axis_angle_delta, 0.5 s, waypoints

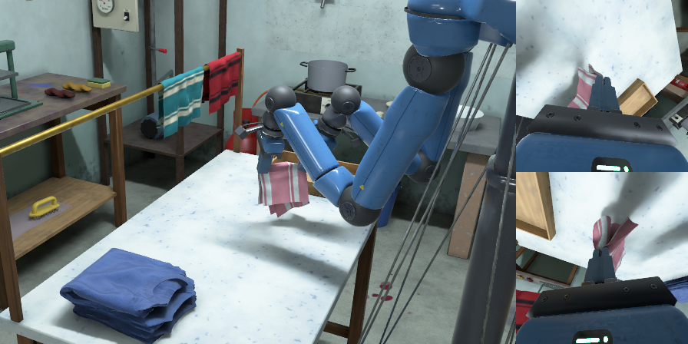R 401 -44 165, 44 -2 -90, -50 82 -26, 3. L 492 27 166, 25 -23 -94, 55 -76 34, 2. Base. Camera -27 1349 759, 34 -85 -39, -92 -39 5

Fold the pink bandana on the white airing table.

right position: 0.0 -0.1 0.0; rotation: 0.82 -0.11 0.56 0.1; gripper: 0.0
left position: 0.0 -0.1 0.0; rotation: 0.88 0.07 0.46 0.2; gripper: 0.0
base: 0.0 0.0 -0.1
